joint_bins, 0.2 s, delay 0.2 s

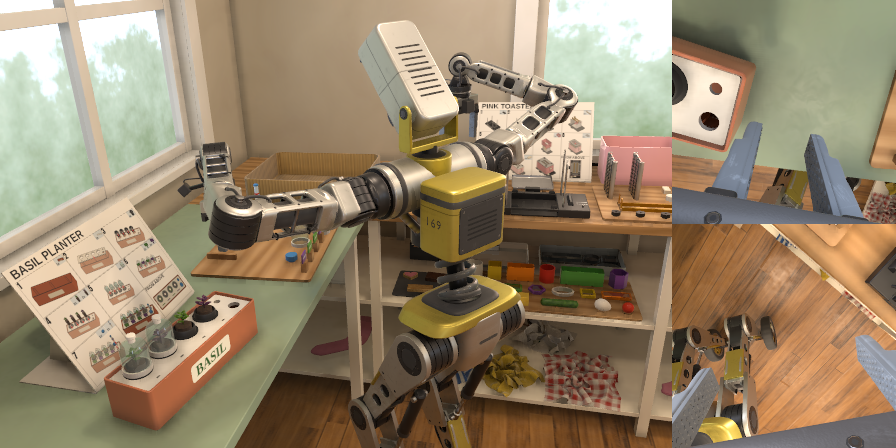R joints 3 106 31 119 -58 110 -141, 281 -350 1117, 0 0 -100, 0 -100 0, 110. L joints 54 105 -39 123 106 -99 58, 276 419 1015, 0 0 -100, 57 -82 0, 36. Torso joints 372. Base. Camera -924 927 1583, 76 -52 -39, -58 -81 -6

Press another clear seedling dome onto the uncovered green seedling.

128 126 127 129 127 128 128 255 152 78 110 124 109 104 163 83 130 128 128 128
